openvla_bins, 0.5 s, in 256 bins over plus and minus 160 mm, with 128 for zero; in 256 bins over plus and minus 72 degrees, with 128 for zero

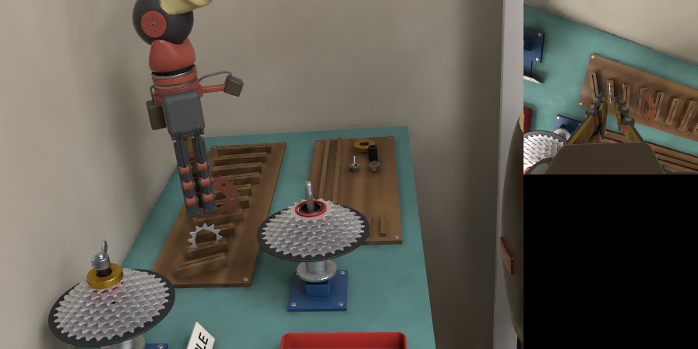R -95 38 1072, 14 90 40, -22 -37 90, 14. Base. Camera 577, -12 -90 -43

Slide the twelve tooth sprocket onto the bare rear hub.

129 135 131 128 128 128 28 128 128 128
